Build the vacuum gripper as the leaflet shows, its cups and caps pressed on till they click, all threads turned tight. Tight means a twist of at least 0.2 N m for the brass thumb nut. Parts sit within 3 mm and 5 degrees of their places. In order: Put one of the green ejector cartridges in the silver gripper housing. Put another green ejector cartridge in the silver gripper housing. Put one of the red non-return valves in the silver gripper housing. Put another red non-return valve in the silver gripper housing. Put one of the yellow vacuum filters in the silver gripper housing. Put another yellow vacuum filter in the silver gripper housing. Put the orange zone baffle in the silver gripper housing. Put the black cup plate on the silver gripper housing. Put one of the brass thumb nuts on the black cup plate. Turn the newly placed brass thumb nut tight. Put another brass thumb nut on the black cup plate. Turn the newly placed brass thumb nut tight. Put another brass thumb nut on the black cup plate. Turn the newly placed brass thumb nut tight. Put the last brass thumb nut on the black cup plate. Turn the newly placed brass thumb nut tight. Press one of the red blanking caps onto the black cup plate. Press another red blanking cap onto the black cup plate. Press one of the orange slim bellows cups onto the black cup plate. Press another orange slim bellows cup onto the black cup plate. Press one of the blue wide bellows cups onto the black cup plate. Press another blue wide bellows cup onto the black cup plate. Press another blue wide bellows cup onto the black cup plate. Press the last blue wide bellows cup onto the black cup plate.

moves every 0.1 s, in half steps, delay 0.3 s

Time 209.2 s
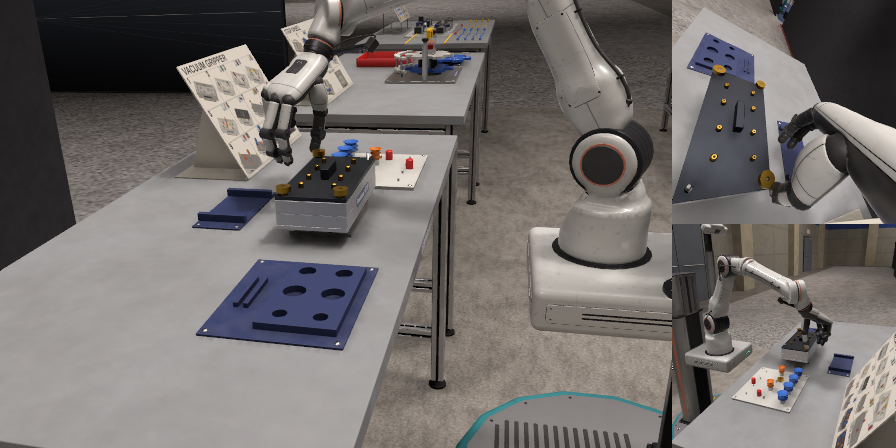C522 R474591579499600500430499428071t513523676i534615678m509615678r486557594l470556584e579505549

R463498475t506509501
R457498499t500513500
R463498520t496511500
R478500538t491510500
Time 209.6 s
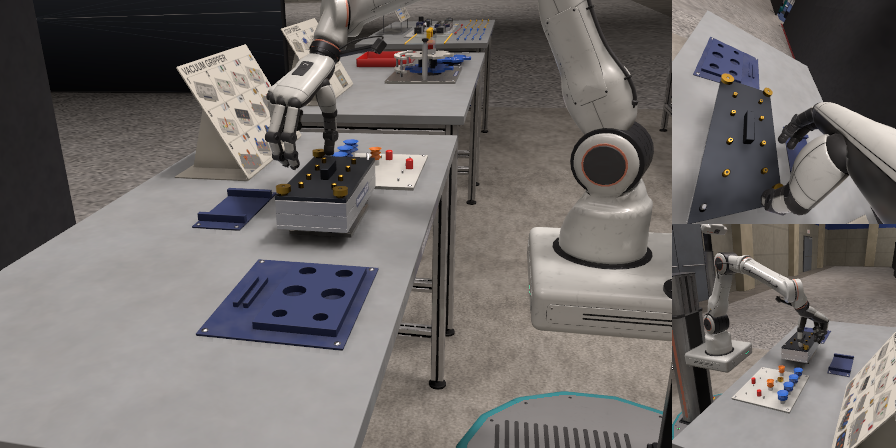C522 R477591572500600500430500428086t522508676i534615678m509615678r486557594l470556584e581503545

R500500547t489502500
R524500540t490496500
R541500523t490489500
R547500500t495485501
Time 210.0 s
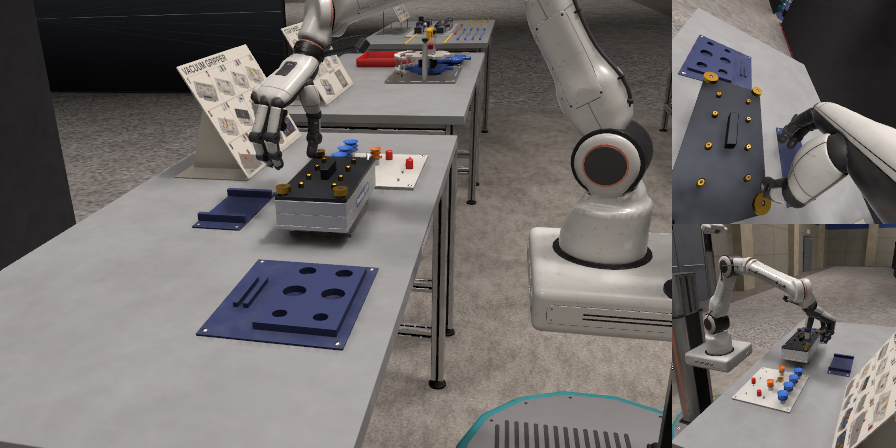C522 R469590573500600500429500429068t528526677i534615678m509615678r486557594l470556584e576507548

R541496489t505500501i500494500m500495500
R530488495499498498500t511509502i500489500m500489500
R520486501499496498500t514511502i500488500m500488500
R510490503499490498500t508497501i500488500m500488500
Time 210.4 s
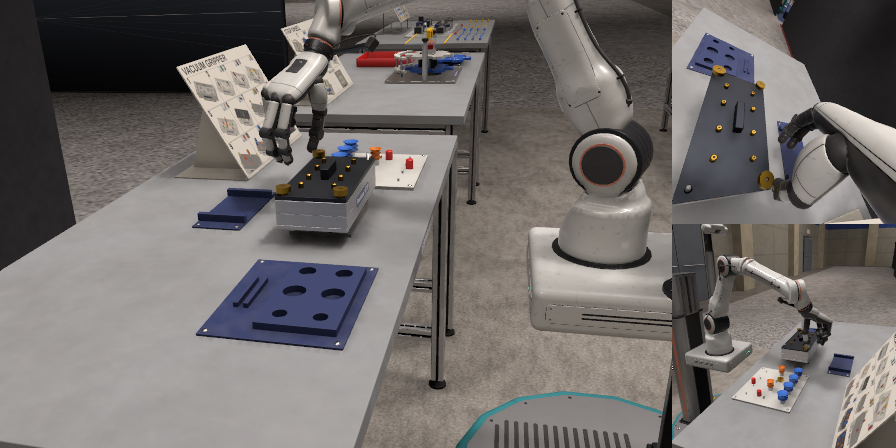C522 R475590578499600500430499428066t510528675i534615678m509615678r486557594l470556584e579505549

R506494504499484498500i500488500m500488500
R505496507499482498500t501505499i499499500m500499500r500500499
R505498509497480499500t501521497i499498499m499498499r500501497l500500497
R508500510497478499500t500502500i500498500m500498500r499500500l500499500
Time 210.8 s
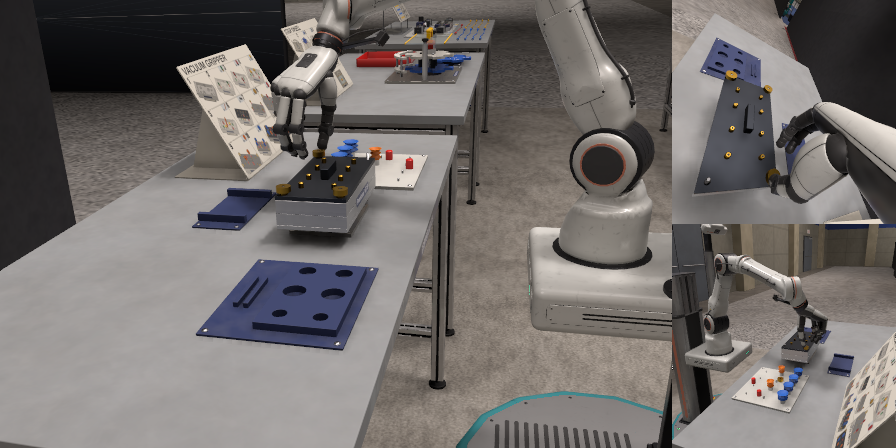C522 R479588578499600501433500426049t519534677i534604678m509604678r486557594l470556584e581504548

R508500510500478500500t500499500r500500501l500500501
R507500508500480500500t500498501m500496500
R507500508499478498500t501512498i499497499m500497499r500500499l501500499
R507500508499478498500t500501500i500499500m500499500r499500500l501500500
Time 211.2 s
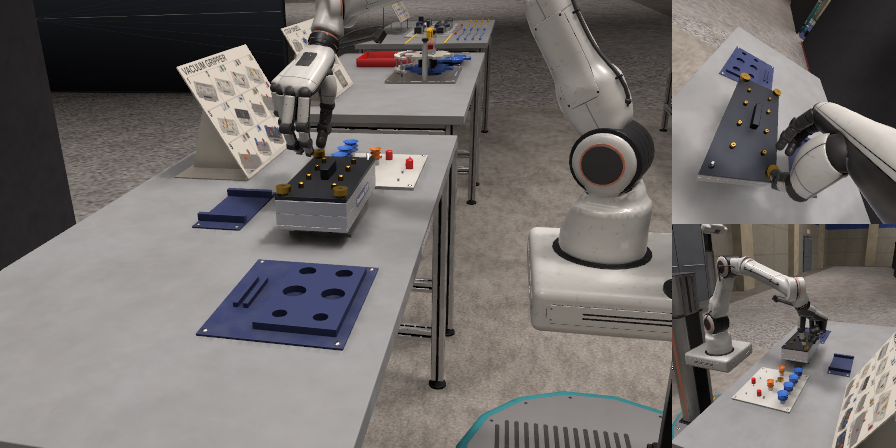C522 R480587580499600500446499416034t522542675i533597678m509597677r486557592l470556583e577507552

R507500508500480500500t500501500i500498500m500499500r499500500
R507500508500484500500t500508498i500494499m500495499r500501498l500500498
R504502505499486498500t500500501i500501500m500500501r500500501l500500501
R503510503501490497500l500500501
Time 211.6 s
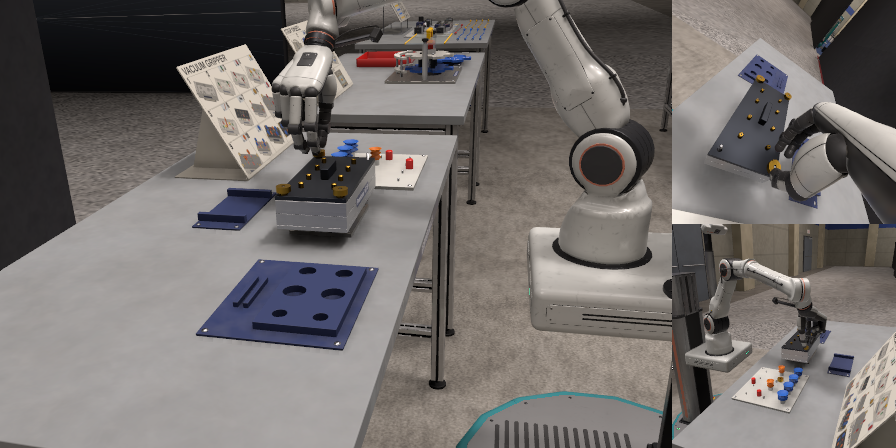C522 R481588582499600500461499408029t522543675i533593677m509593677r486557593l470555584e573510555

R503514501501494497500i500504501
R504514500
R502510499500500500500t500499500
hold
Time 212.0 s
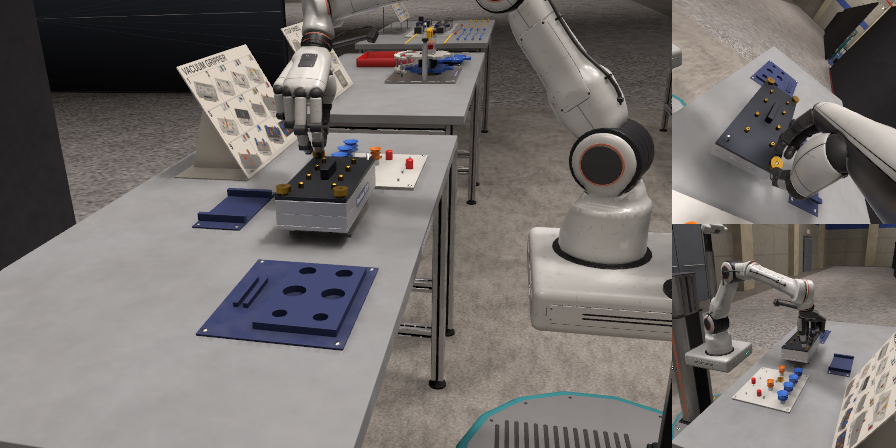C522 R482589583499600500471500404029t521542676i534592678m509592678r486557594l470555584e570512557

hold
hold
R504502499t500503500i501499501m500496500
R503502497500504500500t500505500i501496501m500494500
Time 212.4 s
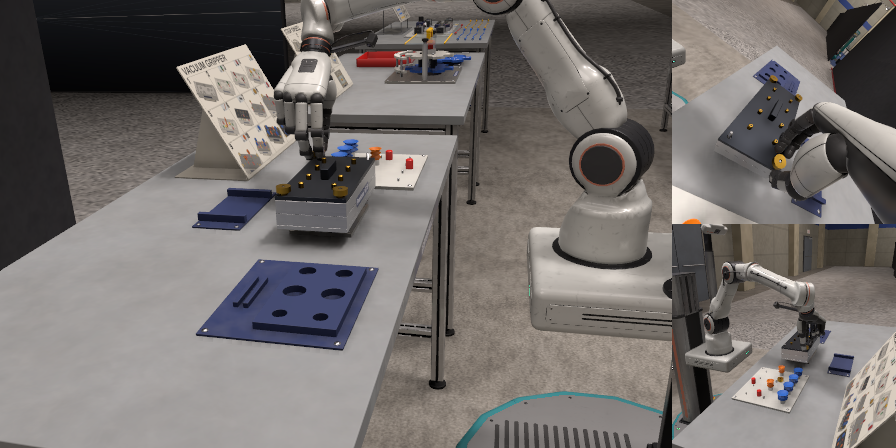C522 R482591583500600500472500404031t521540677i533592678m509593678r486557594l469556585e570513557

R503500497500522500500t500505500i501496500
R504500499500540500500t500505500i500494500m500494500
R504500500501550502500t501500500i500494500m500494500
R504498499503552501500t501500500i500495500m500494500
R504500499503554501500t501503499i500499499m500498499
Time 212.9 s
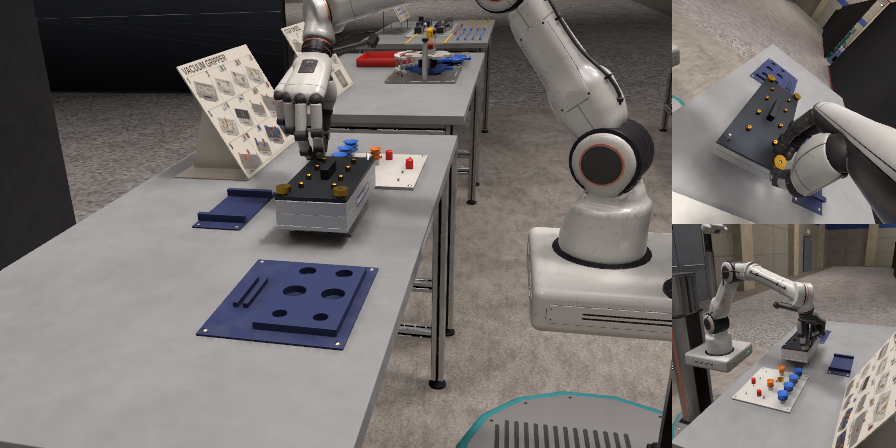C522 R482591583500600499465500406023t521543677i534588678m509588678r486557594l469556585e571512556

R503500501503554503500t501516496i498494498m499493497r500500497l501500498
R503500503503556503500t502529491i497489496m499488494r500500496l501501496
R503500501501556502500t504536486i497485494m499482491r500500496
R502498499503556501500t505534487i497485494r500500496l501501496
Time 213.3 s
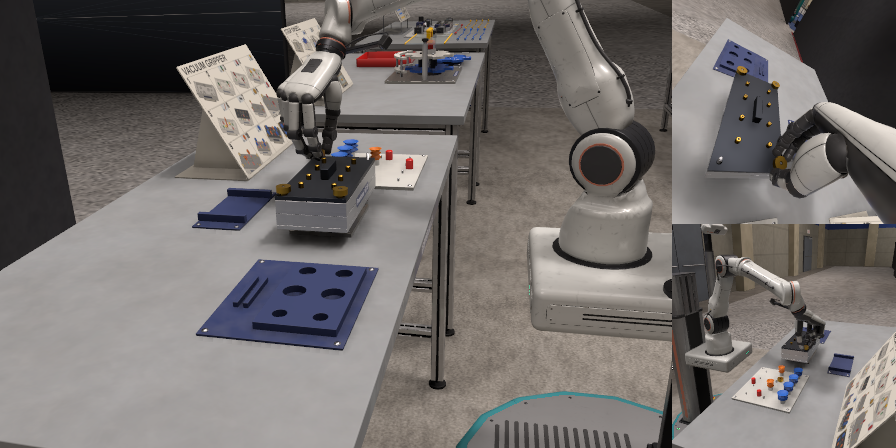C522 R483591583501600499437500423020t521543677i534583678m509585679r486557594l469556585e581505550

R502498499503556501500i497485494m499481491r500500496l501501496
R500498500503556503500t510533488r500501496
R501498502503556501500t513533488i497487495r500501496l500501497
R501498504503554501500t515533488r500501496l500501497
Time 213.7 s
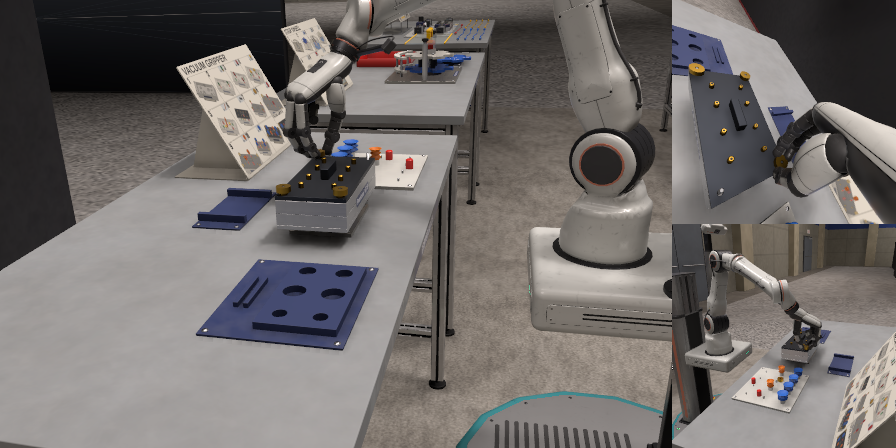C522 R483591583501600499409500460014t516548676i534581677m510585678r486557590l470557581e590500542

R501500504503552501500
R501498504504548500500t518533488m497478491r500501496l500501497
R501498504504546499500
R501498504502540499500t520533488m497478490r500501497l500501497
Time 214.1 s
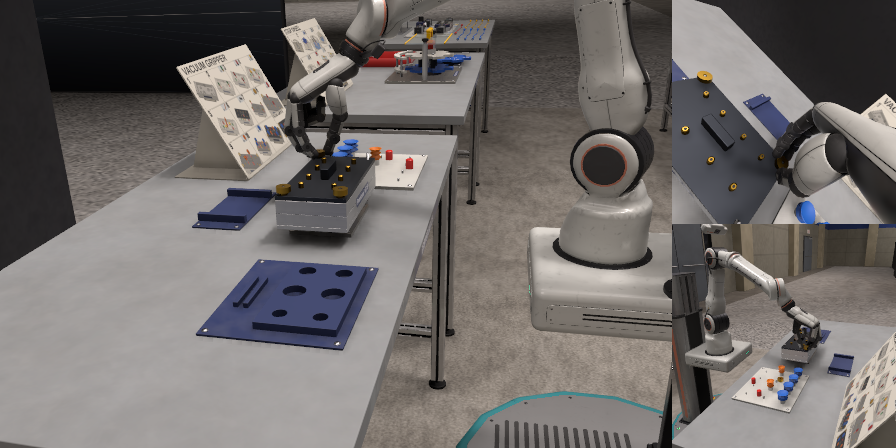C522 R483591582500600499400500500013t512548675i534579677m511587678r486558585l469558576e599497535

R502498506503524501500t521533488m498477489r500502498
Rt523534488
hold
Rt525534487r499502499
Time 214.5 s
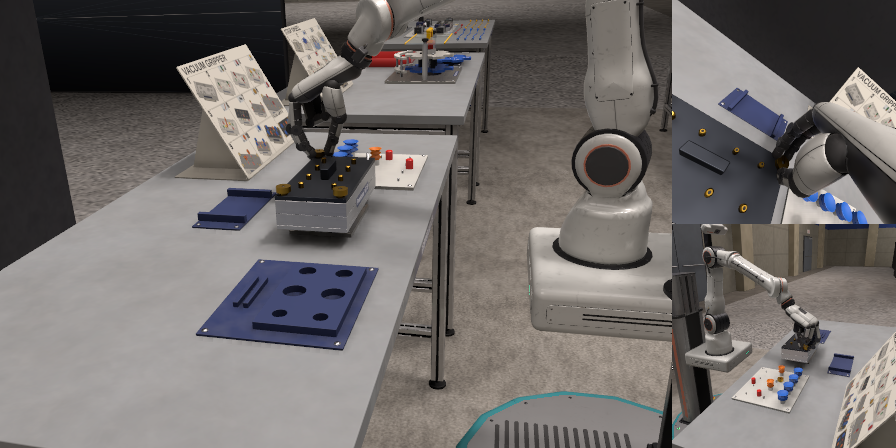C522 R482591582500600499405500531013t510548675i534578676m509587679r486558581l469559573e603496531

R505498507501510497500
R505498507499524498500t526534487
R503500507502538499500
R505498509502544499500t495526489i497490496m499479491
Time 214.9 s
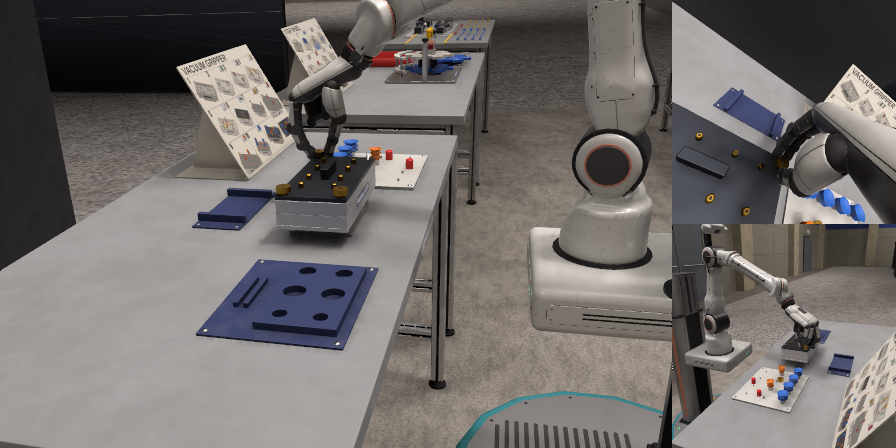C522 R482591582499600500406499534013t510548675i534578676m509587679r486560579l469559572e603496531

R511498507501548497500t490519492
R513498506501544497500i498490496m498481491
R512502504501528497500i498485494m497480491
Rt490510496m498480491
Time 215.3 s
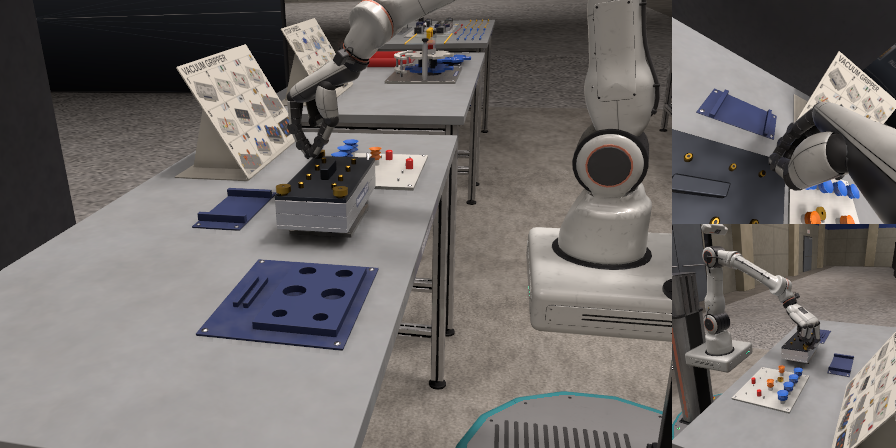C522 R481591582499600500416499554000t535566670i532576676m510585678r486561579l469559572e603496530

hold
hold
Rt491510497
Rt492499501i499491496m499489494r500499502l501498503
